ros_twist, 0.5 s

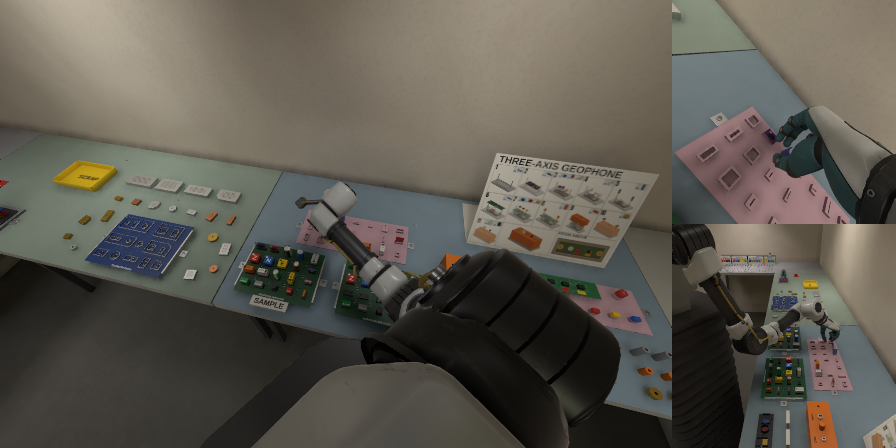R 488 -417 69, 5 -2 -100, 81 -58 5, 17, tips 15 31 124, 24 63 125, 6 63 125, -10 40 66, -21 39 59. Base. Head -41 52. Camera 48 -54 737, 47 -41 -78, -66 -75 0

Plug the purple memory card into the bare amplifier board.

twist: {linear: {x: 0.061, y: -0.024, z: -0.030}, angular: {x: -0.01, y: 0.00, z: -0.56}}
gripper: {position: 0.017}
thumb: {thumb_x: 0.000, thumb_y: 0.000, thumb_z: 0.000}
index: {index_x: 0.000, index_y: 0.000, index_z: 0.000}
middle: {middle_x: 0.000, middle_y: 0.000, middle_z: 0.000}
ring: {ring_x: 0.000, ring_y: 0.000, ring_z: 0.000}
little: {little_x: 0.000, little_y: 0.000, little_z: 0.000}
cmd_vel: {linear: {x: 0.000, y: 0.000}, angular: {z: 0.000}}
head: {pan: 0.00, tilt: 0.00}
